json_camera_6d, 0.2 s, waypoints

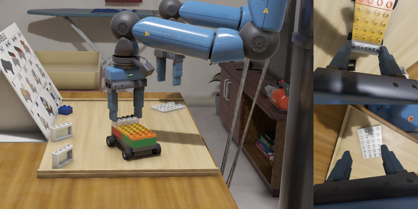R 39 -80 1680, -2 96 27, 66 22 -72, 62. L -79 25 1330, -2 96 27, -88 11 -46, 58. Base. Camera 482, 2 -96 -27
{"right": {"position": [0.039, -0.080, 1.680], "rotation": [0.748, -0.169, 0.641, 0.663, 0.217, -0.717], "gripper": 0.062}, "left": {"position": [-0.079, 0.025, 1.330], "rotation": [0.474, 0.245, -0.846, -0.881, 0.113, -0.460], "gripper": 0.058}, "base": [0.000, 0.000, 0.000]}

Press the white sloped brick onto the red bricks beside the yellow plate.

{"right": {"position": [0.040, -0.081, 1.680], "rotation": [0.748, -0.168, 0.642, 0.663, 0.217, -0.716], "gripper": 0.062}, "left": {"position": [-0.078, 0.024, 1.331], "rotation": [0.472, 0.249, -0.846, -0.881, 0.111, -0.460], "gripper": 0.071}, "base": [0.000, 0.000, 0.000]}
